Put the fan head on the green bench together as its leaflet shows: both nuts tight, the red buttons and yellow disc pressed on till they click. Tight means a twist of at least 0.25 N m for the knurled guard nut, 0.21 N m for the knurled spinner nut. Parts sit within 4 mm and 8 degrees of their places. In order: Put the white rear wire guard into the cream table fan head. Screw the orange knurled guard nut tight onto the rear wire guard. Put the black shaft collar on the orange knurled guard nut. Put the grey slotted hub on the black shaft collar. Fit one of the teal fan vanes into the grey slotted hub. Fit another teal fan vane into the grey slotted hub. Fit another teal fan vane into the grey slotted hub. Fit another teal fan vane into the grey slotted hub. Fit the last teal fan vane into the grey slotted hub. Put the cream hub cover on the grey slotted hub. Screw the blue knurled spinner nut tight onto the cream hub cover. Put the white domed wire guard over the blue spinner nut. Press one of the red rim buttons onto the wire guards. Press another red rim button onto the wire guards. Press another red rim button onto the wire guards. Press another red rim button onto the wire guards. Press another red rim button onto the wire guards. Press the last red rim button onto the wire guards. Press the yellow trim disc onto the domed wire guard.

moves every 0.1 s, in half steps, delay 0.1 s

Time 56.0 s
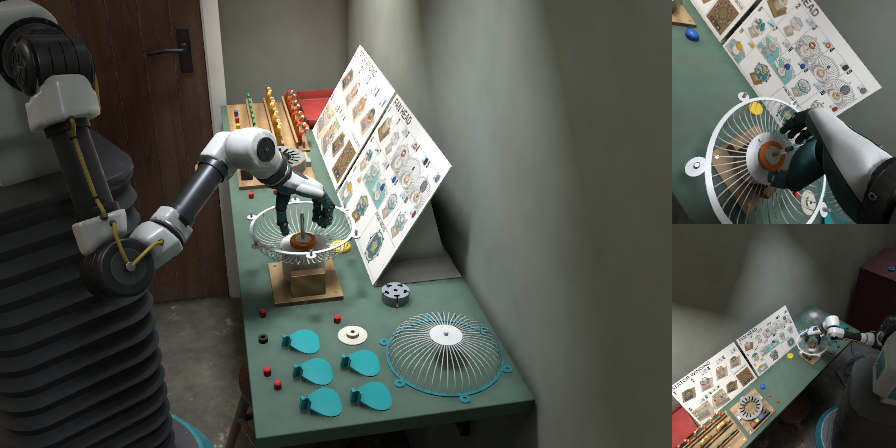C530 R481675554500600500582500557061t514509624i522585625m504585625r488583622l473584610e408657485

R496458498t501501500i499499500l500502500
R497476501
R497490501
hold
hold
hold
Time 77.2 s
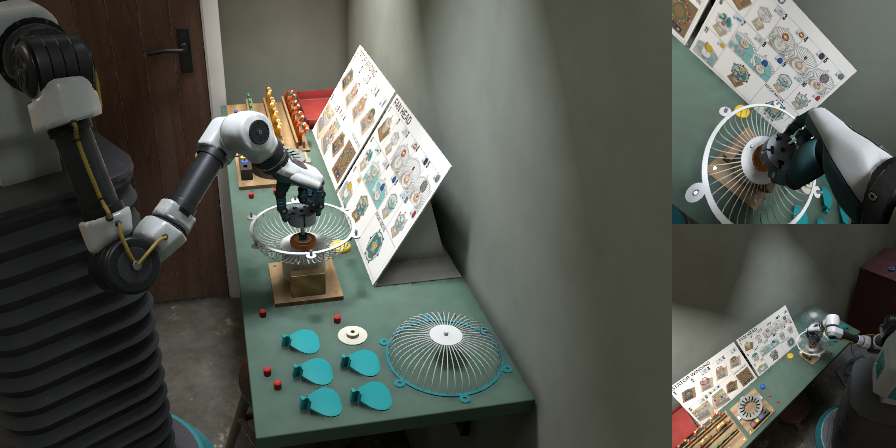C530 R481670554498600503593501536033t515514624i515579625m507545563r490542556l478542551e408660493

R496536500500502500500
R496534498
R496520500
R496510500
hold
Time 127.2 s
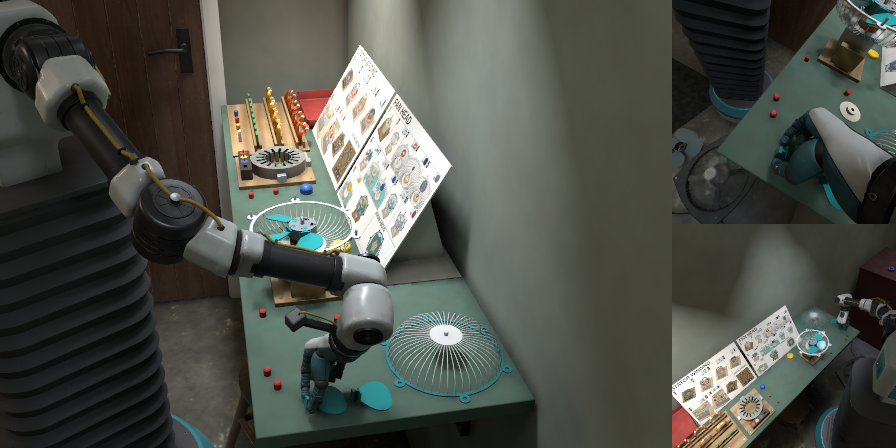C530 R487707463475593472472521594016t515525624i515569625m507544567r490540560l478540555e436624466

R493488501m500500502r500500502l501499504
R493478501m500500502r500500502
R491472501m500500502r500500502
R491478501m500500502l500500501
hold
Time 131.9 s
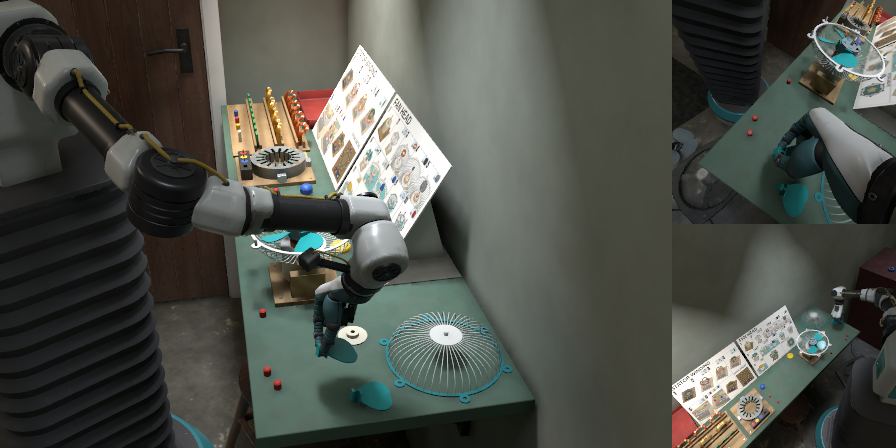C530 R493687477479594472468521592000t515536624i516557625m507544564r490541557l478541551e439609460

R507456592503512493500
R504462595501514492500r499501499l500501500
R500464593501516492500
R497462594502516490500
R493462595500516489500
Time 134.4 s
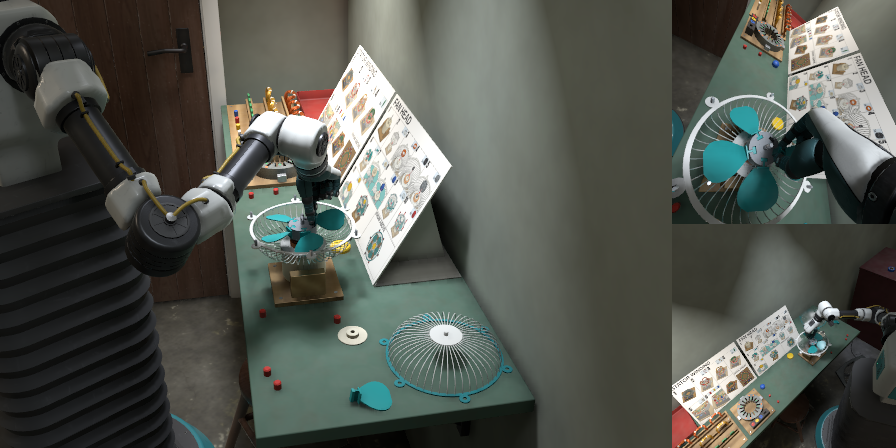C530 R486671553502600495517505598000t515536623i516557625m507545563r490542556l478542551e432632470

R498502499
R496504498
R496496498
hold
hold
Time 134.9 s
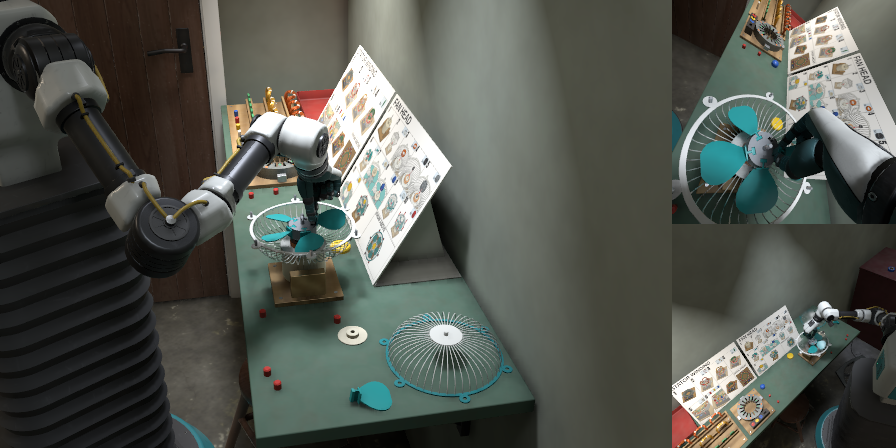C530 R487671554502600495518505598000t515536623i516557625m507545563r490542556l478542551e432634471

hold
hold
hold
hold
hold
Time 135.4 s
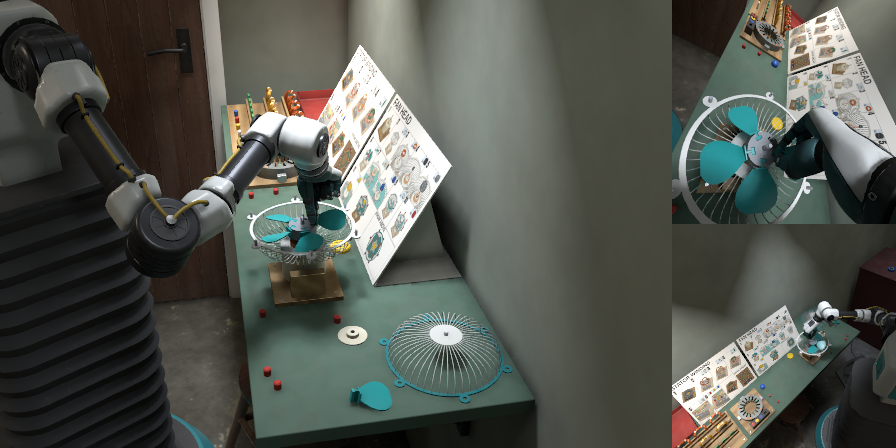C530 R487671554502600495517505598000t515536623i516557625m507545563r490542556l478542551e432634471

hold
R497492497
R497488497503502497500
R496488494507502494500
R494492493509502493500
hold
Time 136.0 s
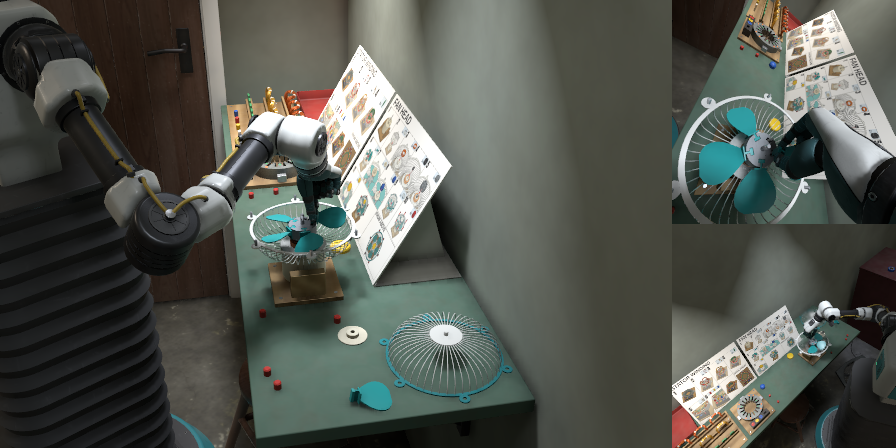C530 R487670554504600497518502598000t515536623i516557625m507545563r490542556l478542551e433629467

R495496496503502499500
hold
Rt503512496r500501500
hold
hold
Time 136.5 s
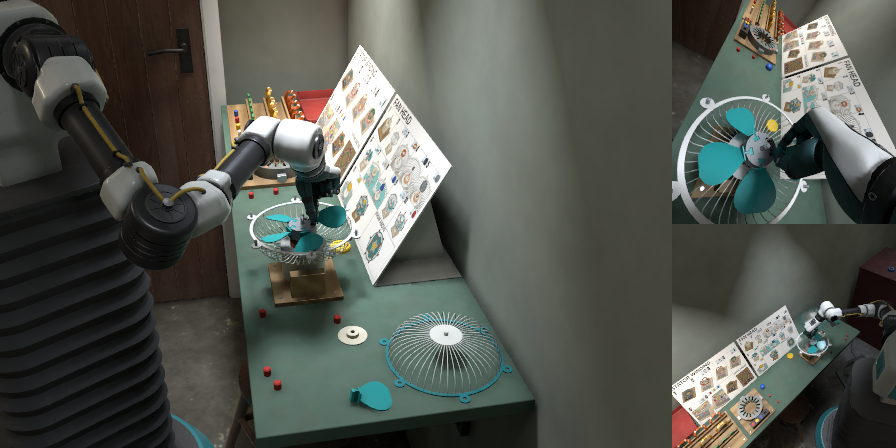C530 R487669553506600500519499598000t515536623i516557625m507545563r490543556l478542551e433625464

R495498496
R496500494
hold
hold
hold
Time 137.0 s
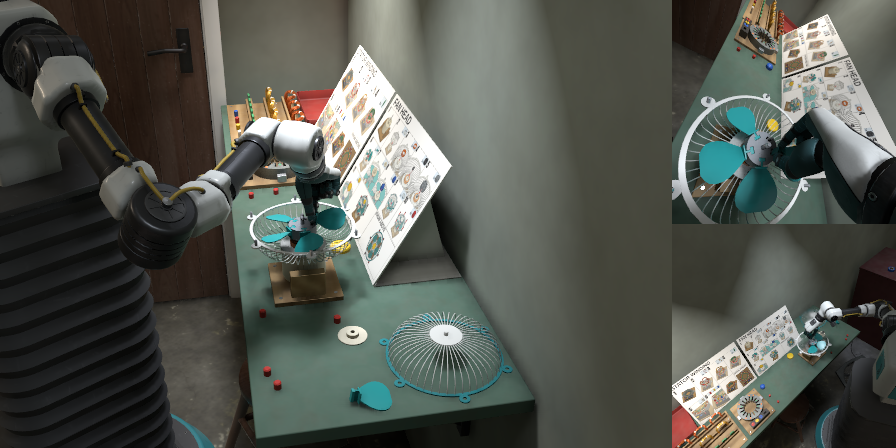C530 R487670553505600500519499598000t516536623i516557625m507545563r490543556l478542551e433624463

R497496497498498499500
R494496500494492500500
R493498501493488501500t501512496i502487495
R495500502
R497502501
R498504499
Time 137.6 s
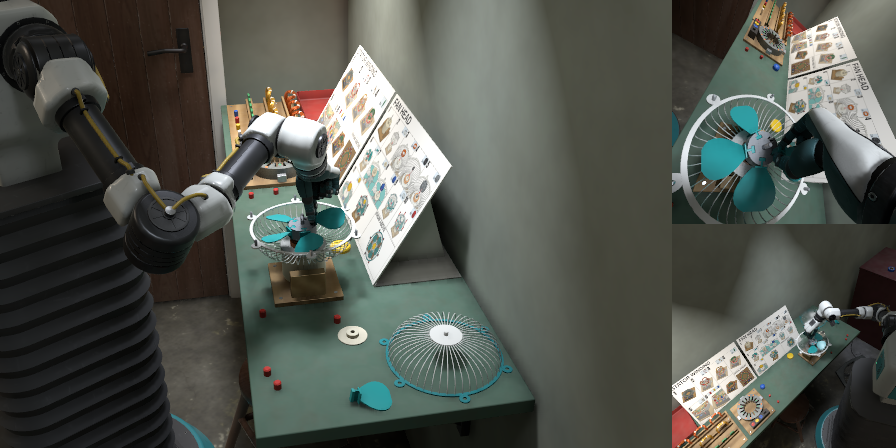C530 R487670553505600497513502599000t516536623i516557625m507545563r490543556l478542551e433630467

R500502500
R498502499
hold
hold
hold
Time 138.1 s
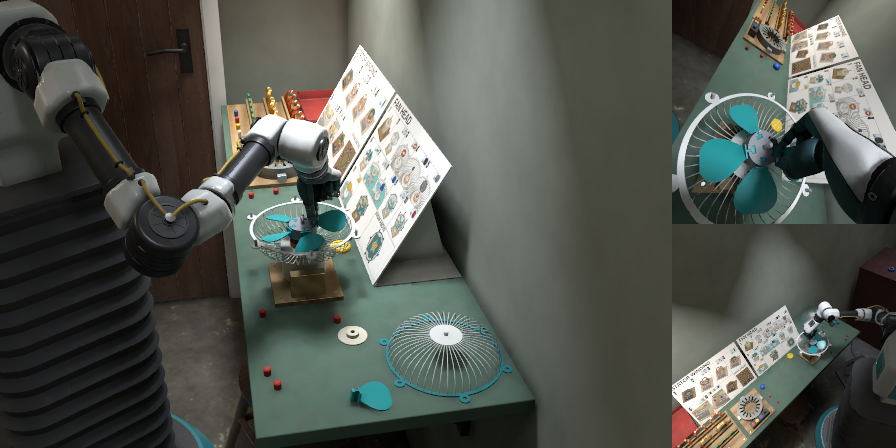C530 R487672554505600497513502599000t516536623i516557625m507545563r490543556l478542551e432632469

R495500491510500498500
R495502487519502497500
R495502487514516497500
R494500489505530498500
R493500491501534498500
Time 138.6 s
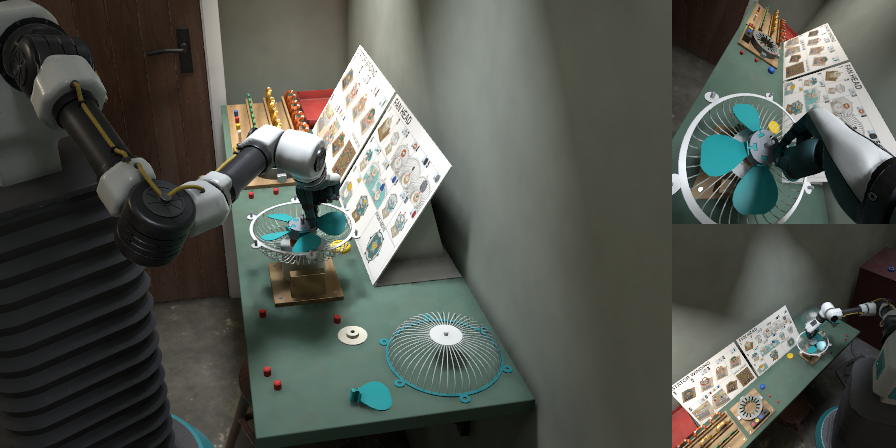C530 R487672553506600505518494598000t516536623i516557625m507545563r490543556l478542551e432622461

R493498491500534500500
R493498491500536500500
R493498491500536500500
R493498491500536500500
R493498491498536499500
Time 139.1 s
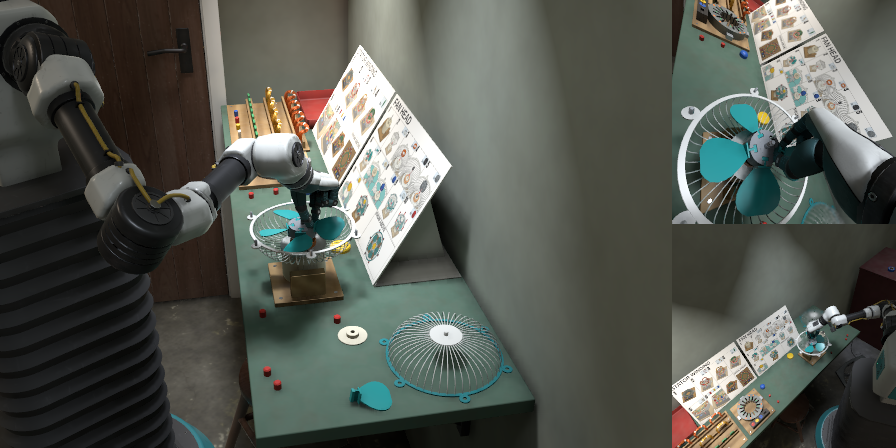C530 R486673551508600504548493587000t516536623i516557625m507545563r490543556l478542551e427624459

R490498492498536499500
R490498492500536500500
R492498492500534500500
R492498494498534499500t500511496
R492498494499534497500
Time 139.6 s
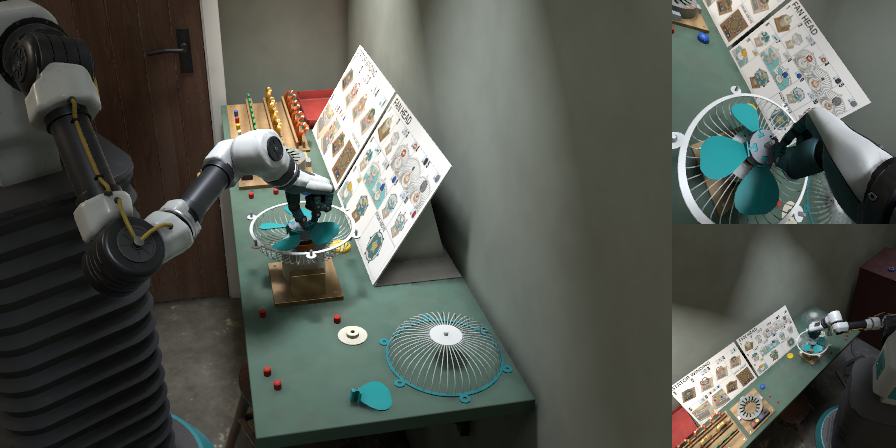C530 R485673549508600501574493566000t516536623i516557625m507545563r490543556l478542551e417640466

R492498494498534499500
R493498495498536499500
R493498497498536499500
R491498496498534499500
R491500496500532500500
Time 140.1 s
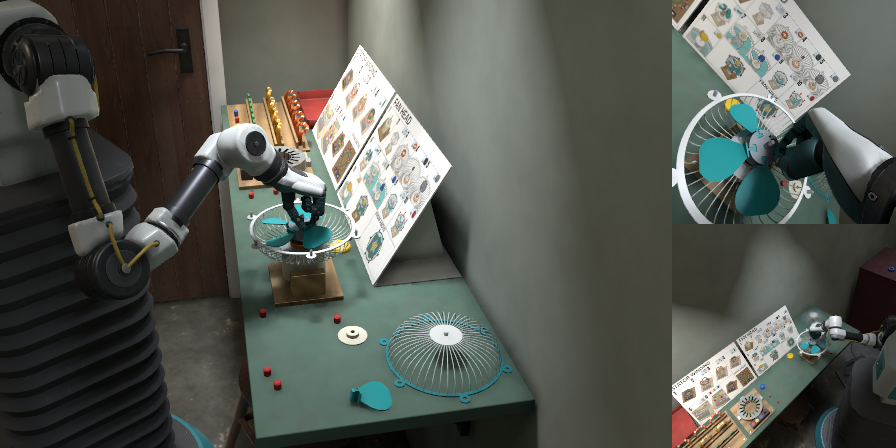C530 R484672548508600498592493538000t516535623i516556625m507545563r490543556l478542551e405658486

R492498499500528500500
R494498500498520499500
R496498500498512499500
R496498498
hold
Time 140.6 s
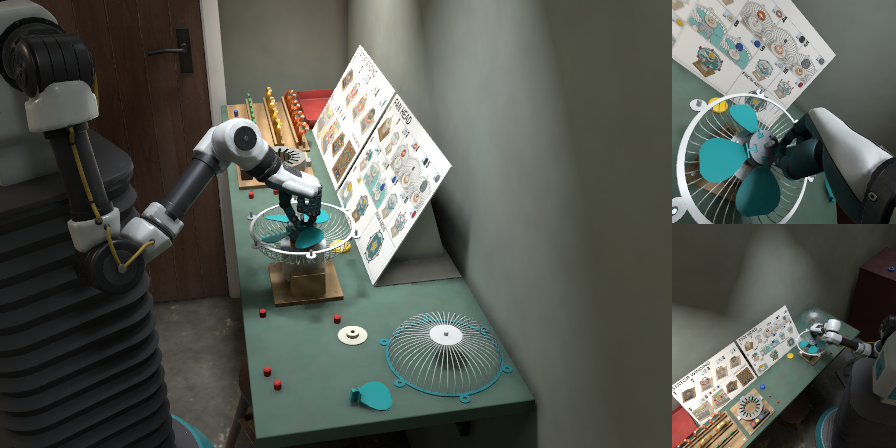C530 R483672548508600496598493517000t515536623i516556625m507545563r490543556l478542551e399664500

hold
Rt501509498i502490497
Rt500503499i500497499
Rt500499500i500501500
Rt500497500i500503500
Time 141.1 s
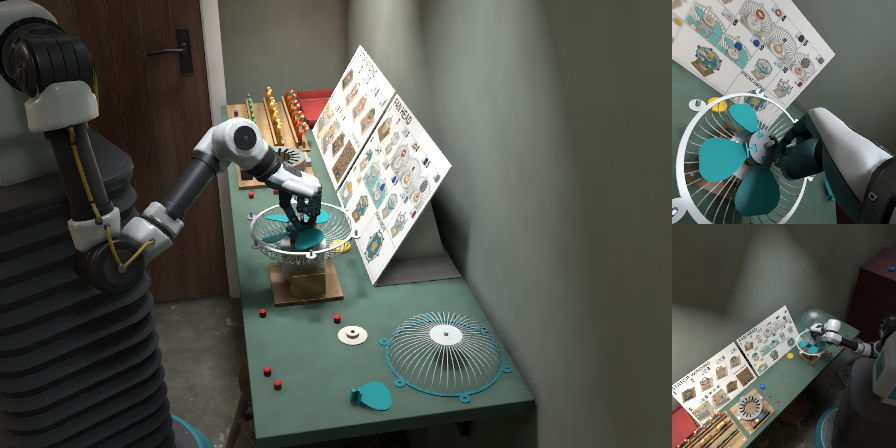C530 R483672548508600496598493517001t516535624i516557625m507545563r490543556l478542551e399664500

Rt500496500i500504500
hold
Rt500497500i499502500
hold
Rt500498500
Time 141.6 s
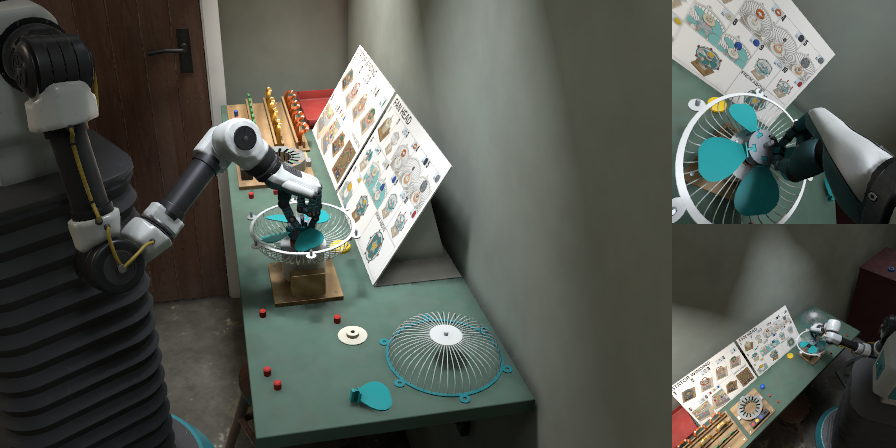C530 R483672548508600495598493517007t515531623i516561625m507545563r490543556l478542551e399664500

Rt500498500
hold
R497488501501498503500
R497478501502496505500
R498476504506494507500t500501500i500502500m500500502r500499501l500499501
R497484503505494509500t500500501m500501504r500500503l500500503
R496492500503496508500i500503500m500499505r500498506l501498505
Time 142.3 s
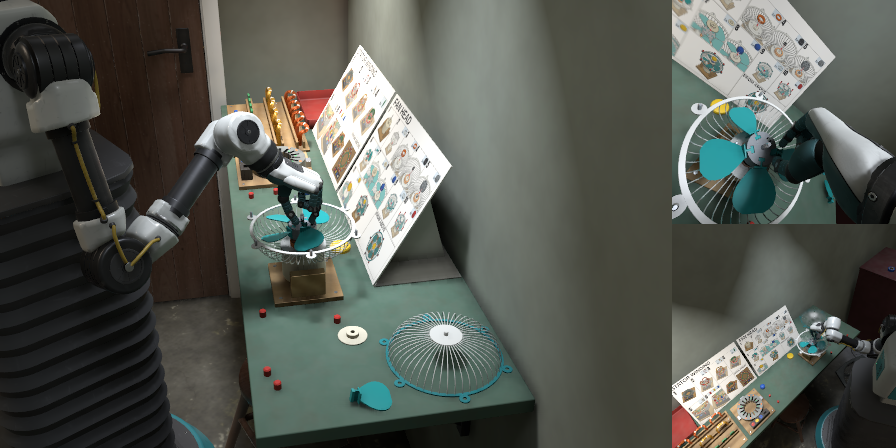C530 R483669548504600498598496519009t515530623i515561625m507545563r490543556l478542551e404663497

Rt500499501m500498508r500499503l500499503
Rr500497504l501498505
Rr500499505
Rm499500502l501499503
Rm499500502r500500502l500500502
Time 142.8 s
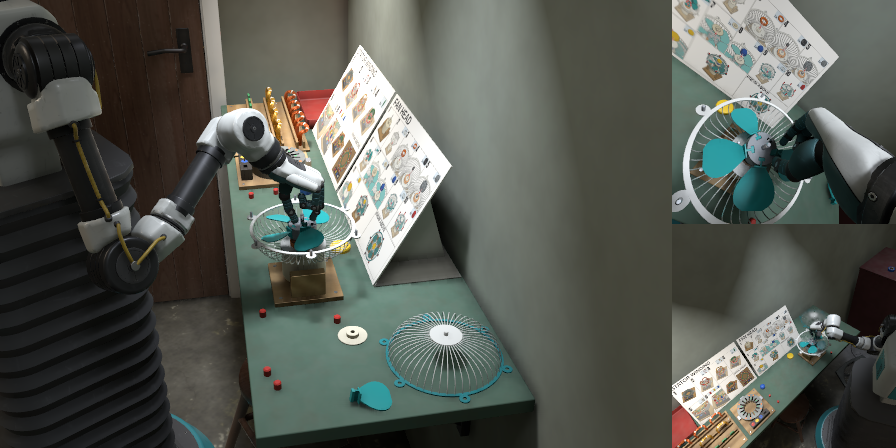C530 R482669548501600499598499521010t515529624i515565625m507543572r490540563l478539558e407661495

R497498501r500500501
R499498502
hold
R497498501
hold
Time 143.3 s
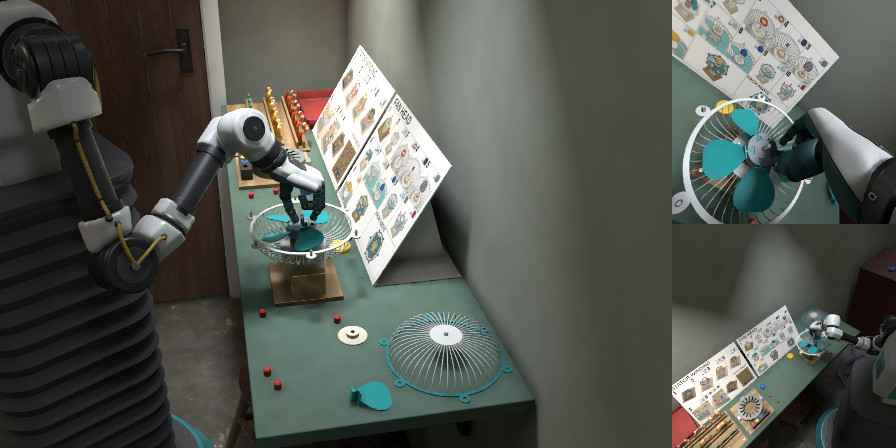C530 R483669549501600499598499521010t515529624i516565625m506543574r490540566l478539560e407661495

hold
Rt500505500i500496500
hold
Rt500505500
R496498500t500505500i500496500
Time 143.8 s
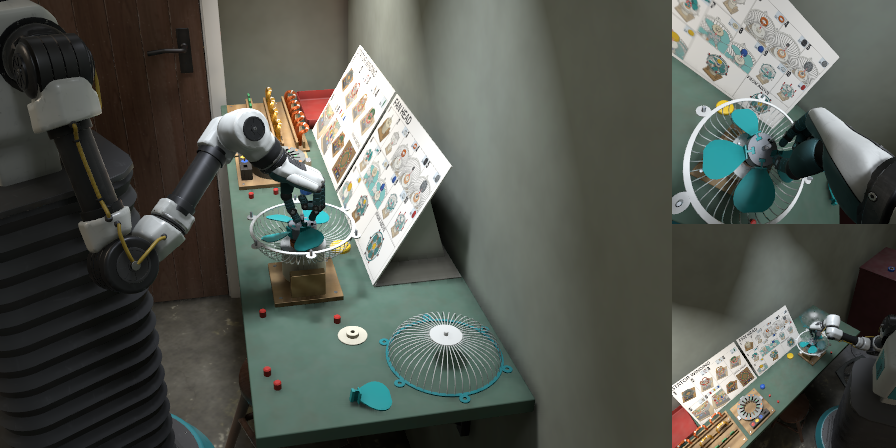C530 R483669549501600499598499521005t515533625i516562625m506543574r490540566l478539560e407661495

R496504500t500505500i500496500
R496510498t500505500i500496500
R496512498t500505500i501495500
R496510498t500499500i501496500
R496508500i501495500
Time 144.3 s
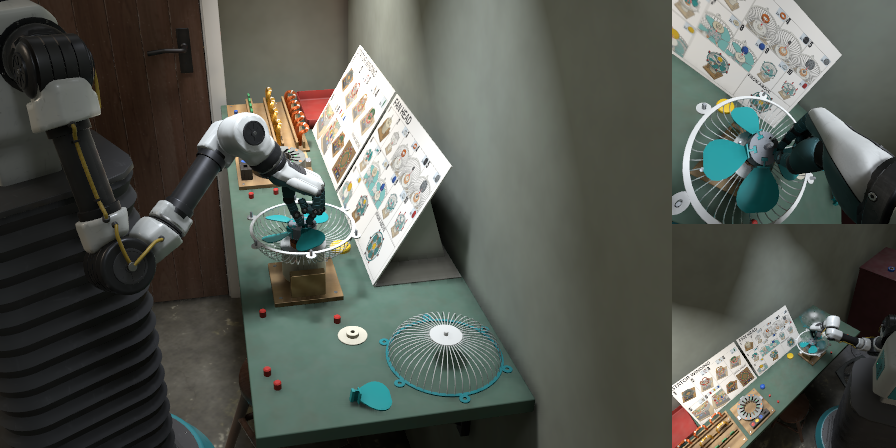C530 R482671549501600499598499521000t515540625i516556626m506543574r490540566l478539560e406662495

R497506501i500495500
R497504501t500507499i500497499l501500499
Rt501512497i501494497m501500497r500500497l501500498
R496494500t501515496i502491496l501500497
R497486501t501513496m500500497r500500497
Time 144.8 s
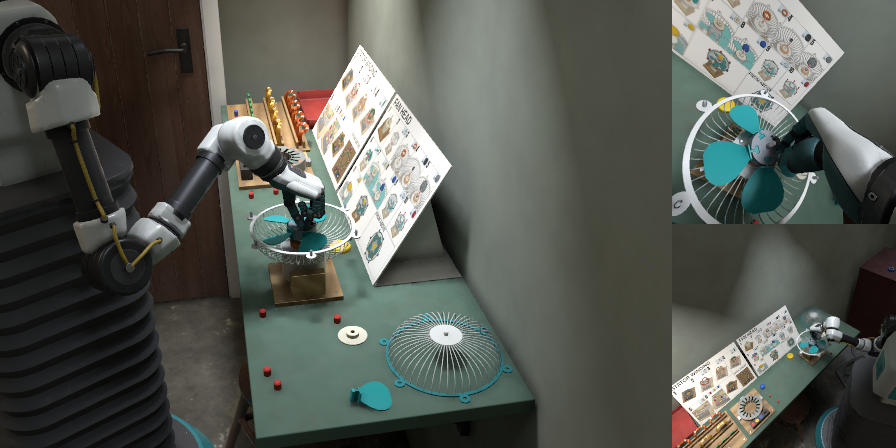C530 R482673549501600499598500521000t515541624i517552625m506543573r490540565l479539558e405662495

R497478501m500500497r500500497l501500497
R496478498i501490496m500500497r500500497
R496486498m500500497r500500497l501501498
Rm500500497r500500497l500500498
Rm500500497l500500498
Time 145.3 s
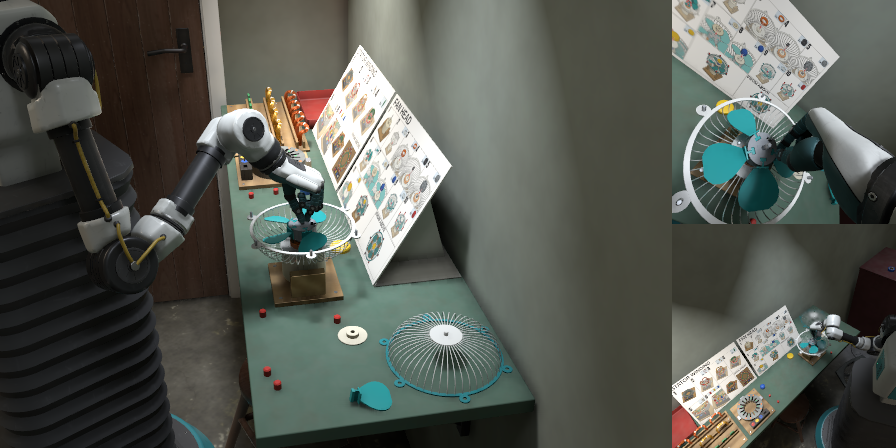C530 R482669549501600499598499521000t515543624i516553625m506543568r490540560l479540555e407661495

Rt501504499i501497499m500500497r500501497l500500498
R500494500498498499500t501503499i501498499r500501499
R510480502496492498500t501497499i500502500m500500501r500501501l500500501
R525470502496484498500t500488500i499510500m500500502r500500502l501499502
R557478498493474501500t500482500i498515500m500500507r500499506l500499505
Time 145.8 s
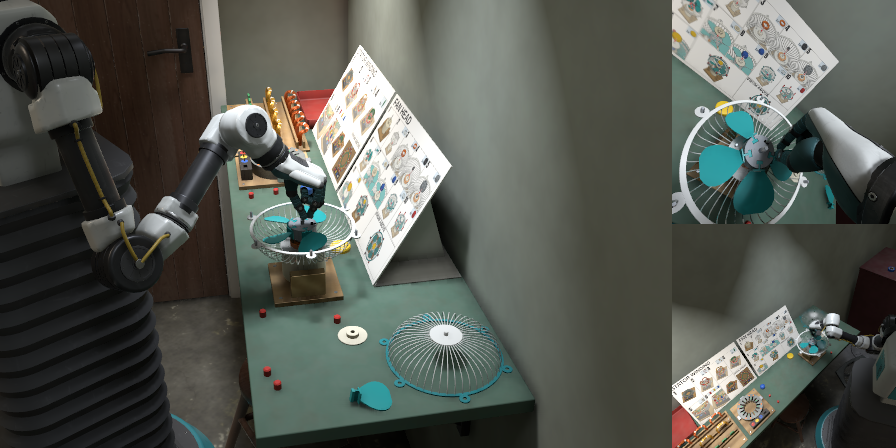C530 R484666549501600498597499525000t515541624i517554625m506543566r490541559l479540553e409661495

R586494493490468502500i498515500m500501505r500500504
R592510482490464502500m500501504r500500503
R583518472492464503500m500500502r500500502l500500502
R566524462492464503500m500500502r500500502
R555528456492462503500r500500502
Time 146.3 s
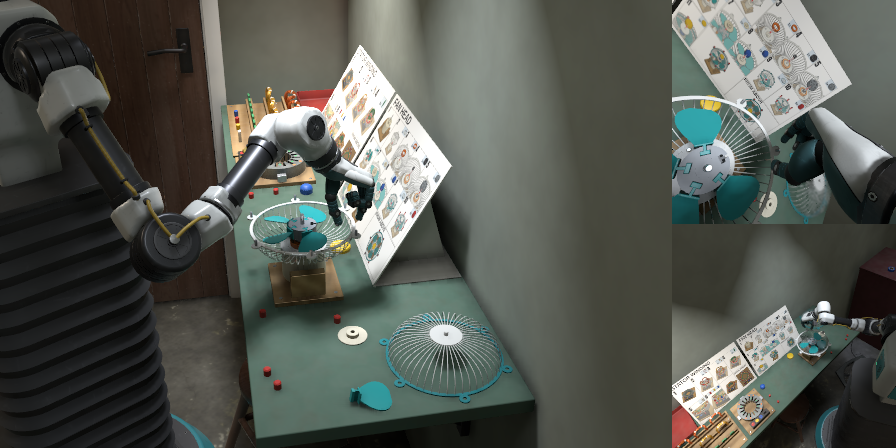C530 R506668544500599489584506553018t515524624i515570625m506544572r490540564l478539558e429646484

R543534449493462501500m500500502l500500501
R534536440495464502500
R520538431494464504500
R512538425495462502500
R504538424497462503500
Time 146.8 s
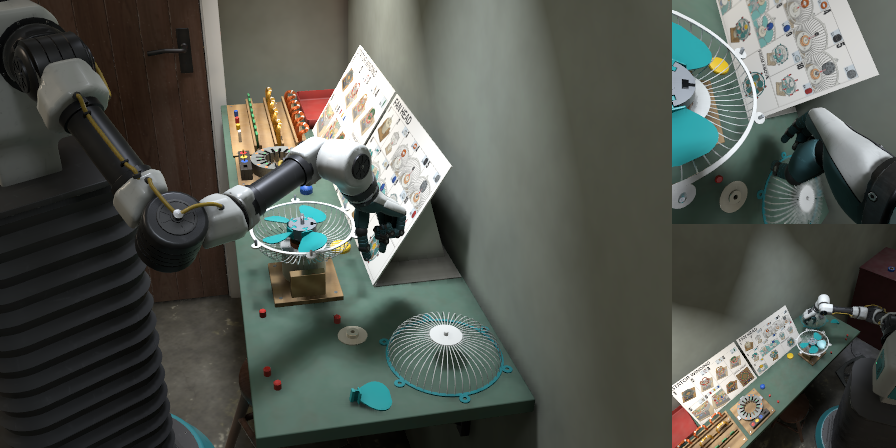C530 R517678528501598482561513578018t515524624i515571625m507544574r490540565l478539559e435632472

R498538417497464503500
R491536414497464503500
R483536406497462503500
R478536402497462503500
R475534400497462503500
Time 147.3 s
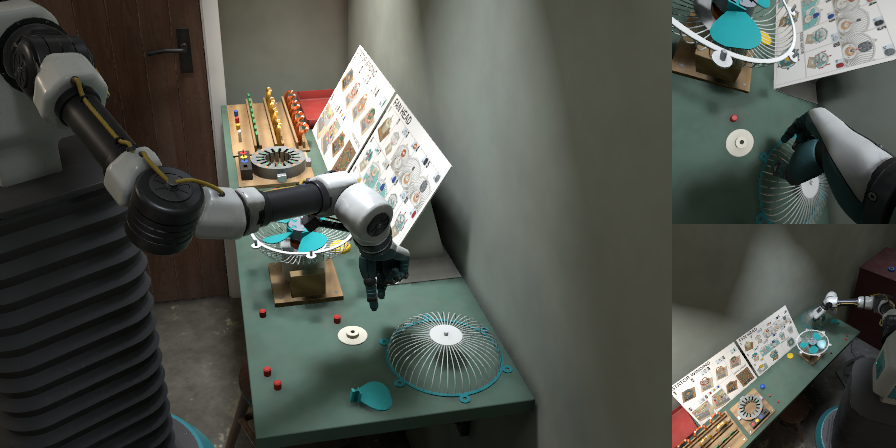C530 R516690505505598480529518594018t515524624i515571625m507544574r490540566l478539559e436617462

R471530399498464504500
R468528395498464504500
R469526394497462503500
R469522398497462501500
R473516419497468501500
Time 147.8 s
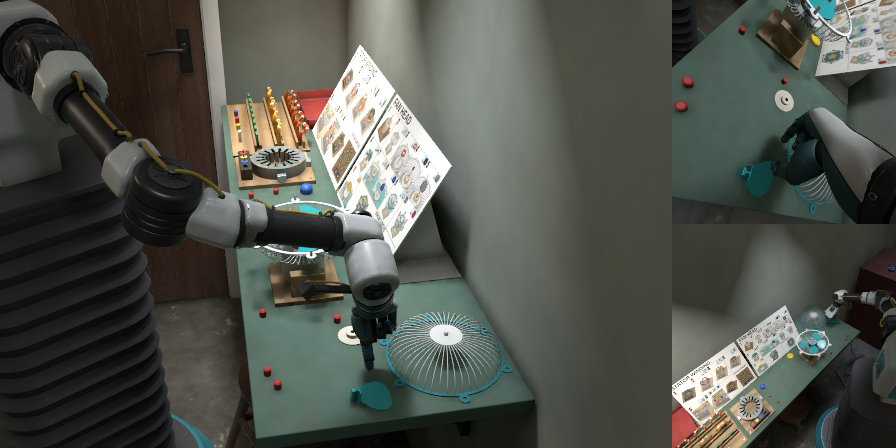C530 R511699477509598480495520598018t515524624i515571625m507544574r490540566l478539559e437612460

R479512446497474503500
R486504472497484501500
hold
hold
R491494501
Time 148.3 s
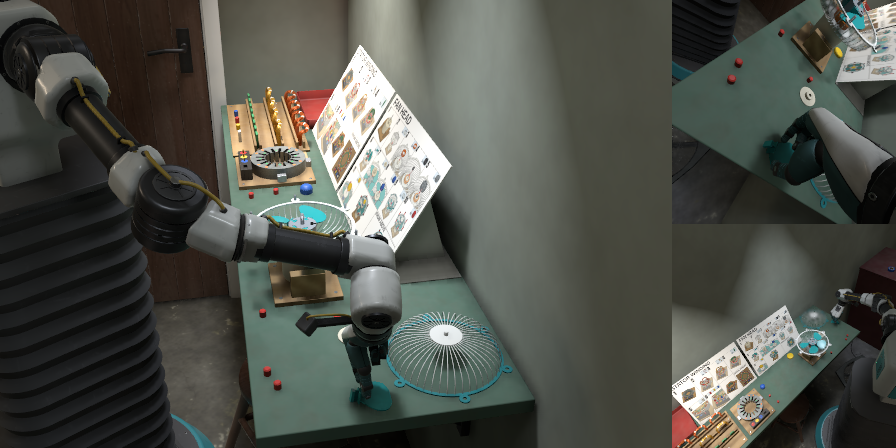C530 R509702467511598481480521596018t515524624i515571625m507544574r490540566l478539559e438617463

R491496501
R488506504499500502500t500501500
R483514504
R484518506497500501500
R488512504
R490504504
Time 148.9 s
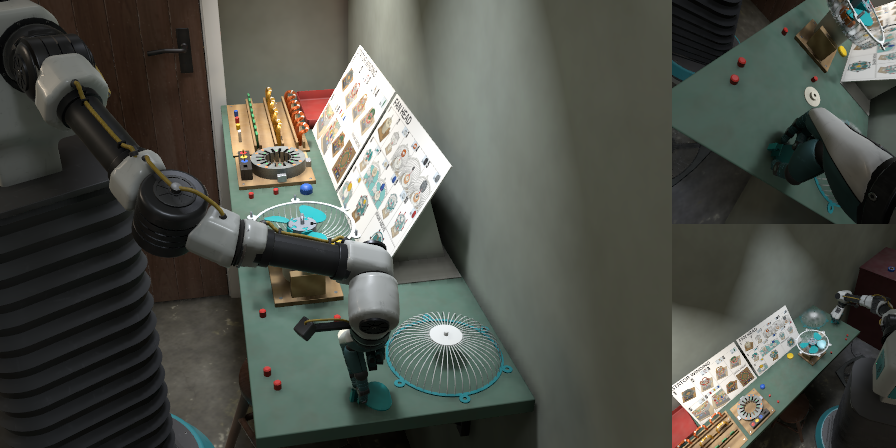C530 R507706467510597480479522595018t515525624i515571625m507544574r490540566l478539559e437620465

hold
hold
hold
R494496500t500504500i500496500
hold
Rt500504500
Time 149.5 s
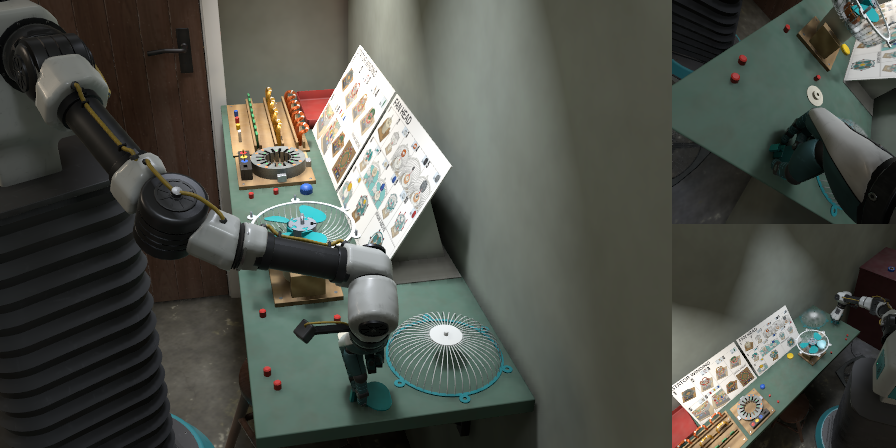C530 R507707467510597479479522595015t515526624i515569625m507544574r490540566l478539559e437621465

R492494499t500504500i500496500
Ri500496500
Rt500503500i500496500
Rt500499500i500499500
R493492501t500504499i501496499m500500499
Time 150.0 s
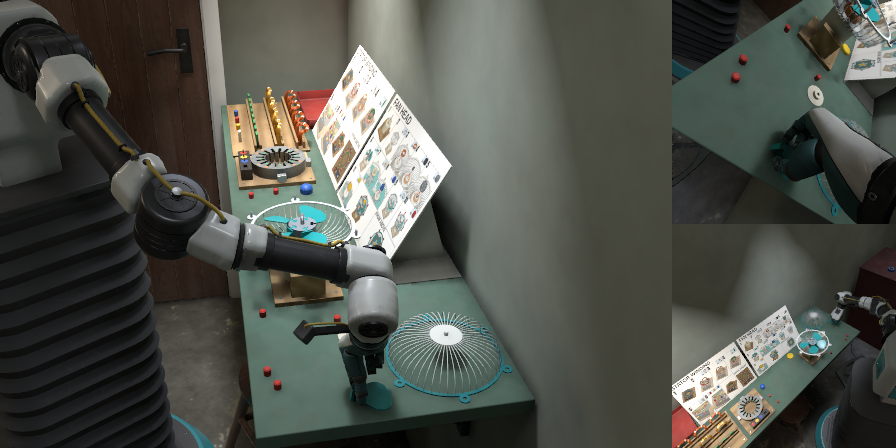C530 R507707467510597479479522595009t515530624i515565626m507544574r490540566l478539559e438622466

R493488501t501508498i502492498m500500497r500500498l501501498
R493482501t501511497i502489497r500500497l501501497
R491472501m500500497
R491468501t501511497i501489497m500500497r500500497l501500497
R492476499m500500497r500500497
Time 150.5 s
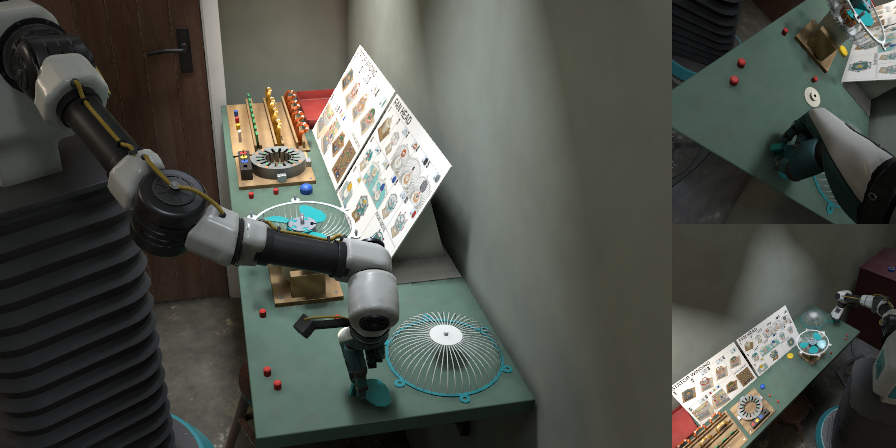C530 R507704467510597479479522595007t515531624i516564625m507544571r490540563l479540557e437619463

R491488501502500501500m500500497l500500498
Rm500500497r500500497l500500498
hold
Rm500500497r500501497l500501498
hold
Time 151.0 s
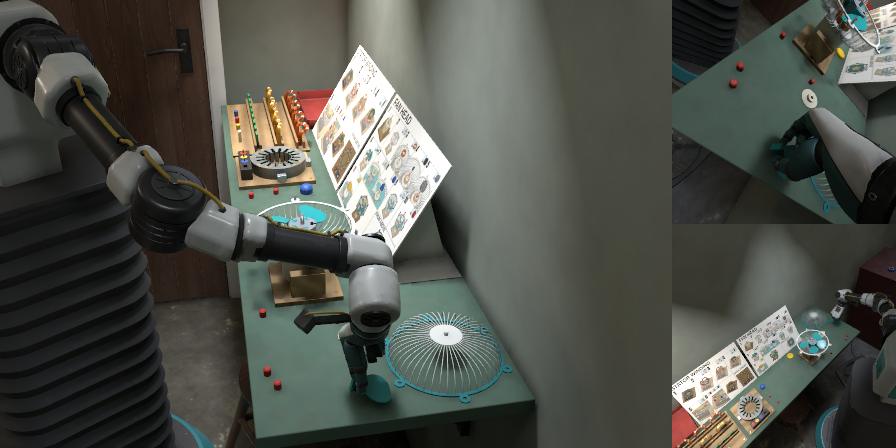C530 R507702467509598480479521595007t515531624i516563625m507544567r491540559l479539553e437617462

R489492500m500500497r499501498l500501498
hold
R489492500
Rm500501499r500502499l500501499
hold
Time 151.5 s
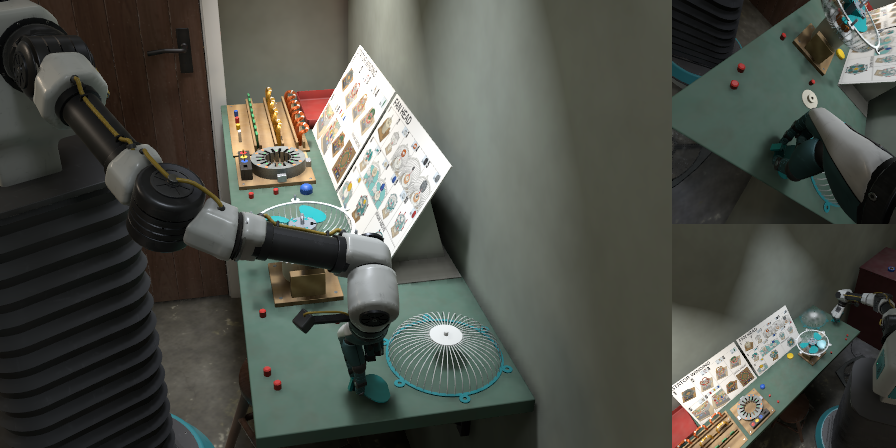C530 R506702467509598480479521595007t515531624i516563625m507544563r490541557l478541551e437616462

hold
R491490501
R491484501
R492476499
R492472499
R491480501
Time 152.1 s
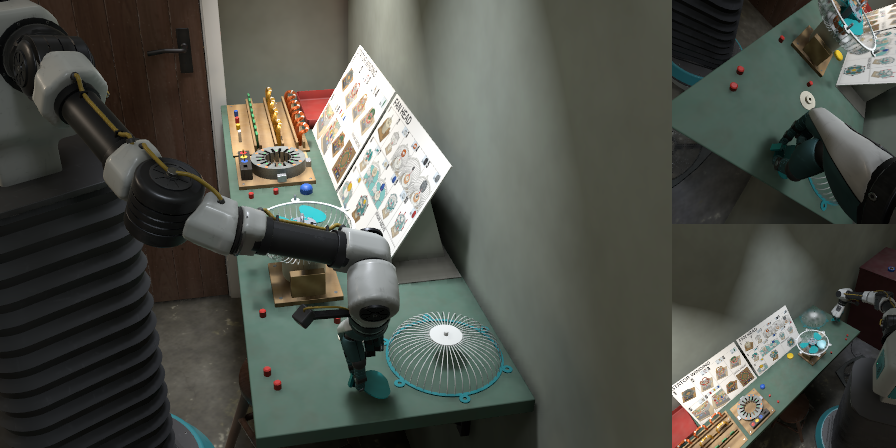C530 R506699467509598480479522595008t515531624i515563625m507545563r490543556l478542551e437613460

hold
hold
hold
B499504500
B495514501
B491525503
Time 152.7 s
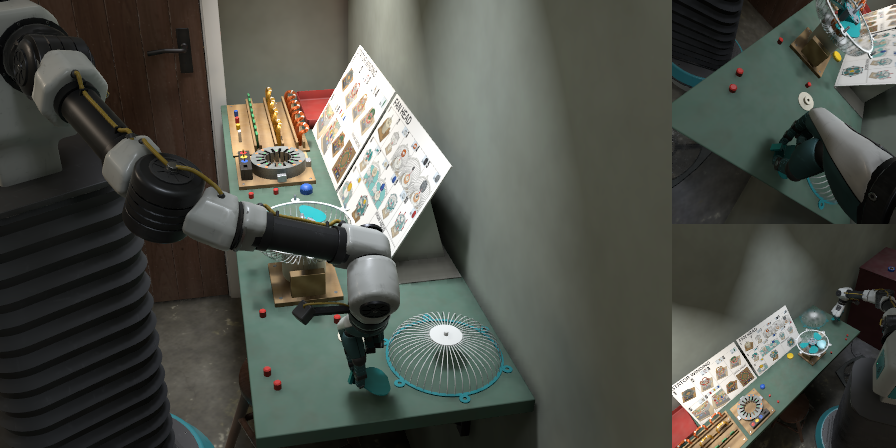C530 R506699468509598480479521595008t515531624i515563625m507545563r490543556l478542551e437611460

R480484502 B489529503
R472480499 B491524502
R477486492 B496511502
R494500489
hold
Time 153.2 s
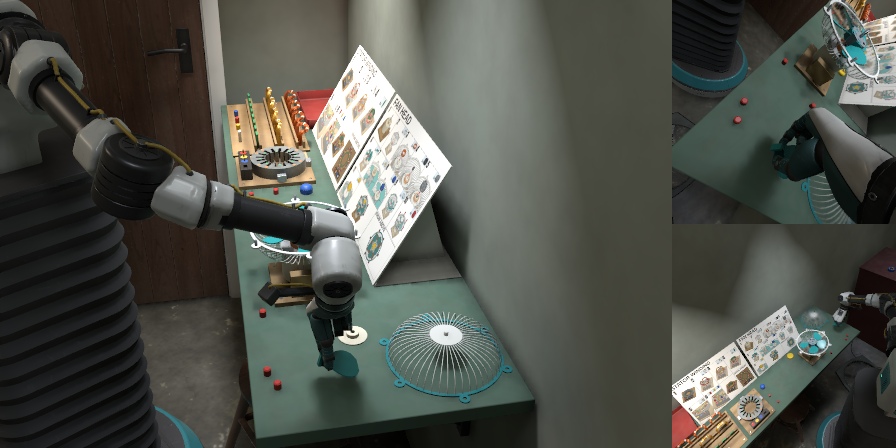C530 R493696476510597479478523595008t515531624i515563625m507545563r490543556l478542551e426608465

R502506496
hold
hold
hold
hold
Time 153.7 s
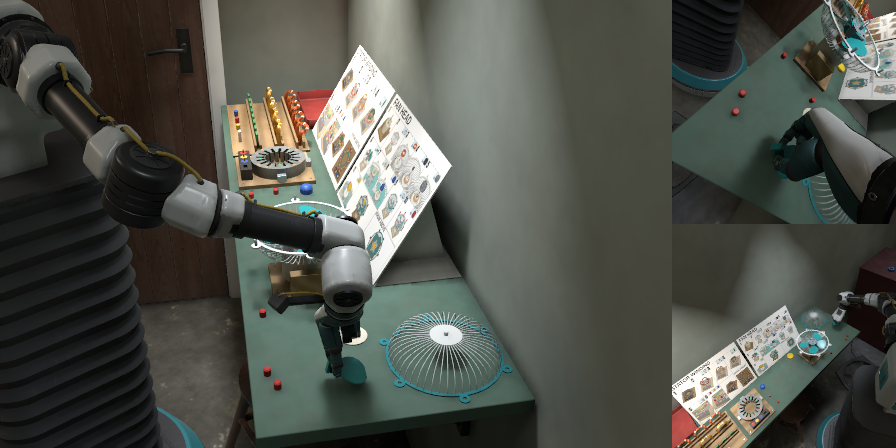C530 R497698475509598480478521595008t515531624i515563625m507545563r490543556l478542551e427608465

R488494497
hold
R493492501
R503478523501502498500
R514464549503502497500
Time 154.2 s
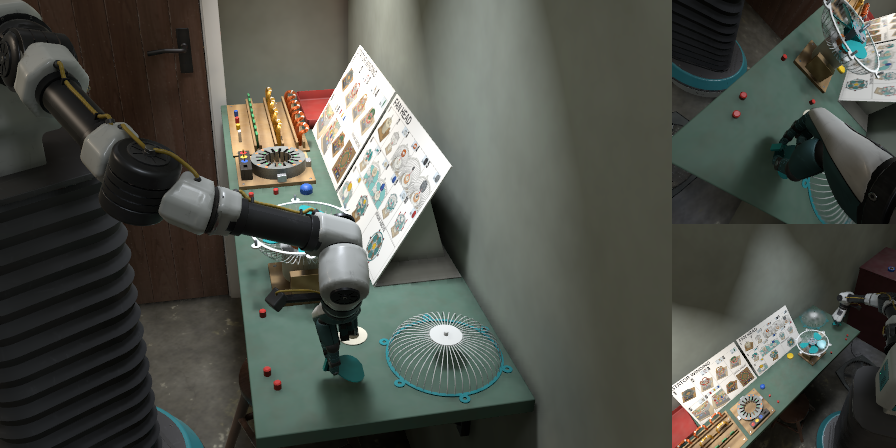C530 R496698475509598480478521595008t515531624i515563625m507545563r490543556l478542551e427608465

R522452570503504493500
R525448583504508491500
R521446587504510491500
R515446587504512491500t502511497
R509444586502512490500
